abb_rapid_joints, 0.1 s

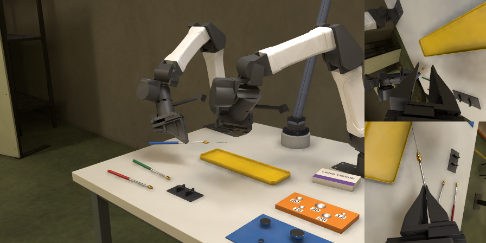R joints 9 12 112 36 58 68, 401 -117 85, 21 57 -80, 73 45 51, 4. L joints 25 20 87 64 43 -6, 324 41 139, -22 -71 -67, 48 52 -70, 28. Camera 1141 833 498, -58 -76 -28, -79 62 -4
T_ROB_R: MoveAbsJ [9.4,12.5,111.6,35.5,58.1,67.6], vmax, fine, tool0;
T_ROB_R: g_MoveTo 3.7;
T_ROB_L: MoveAbsJ [25.3,20.5,86.9,64.2,42.9,-6.3], vmax, fine, tool0;
T_ROB_L: g_MoveTo 28.0;

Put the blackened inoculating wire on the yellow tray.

T_ROB_R: MoveAbsJ [9.4,10.0,115.4,29.0,53.0,62.2], vmax, fine, tool0;
T_ROB_R: g_MoveTo 0.0;
T_ROB_L: MoveAbsJ [28.1,24.3,82.4,63.6,43.3,-2.8], vmax, fine, tool0;
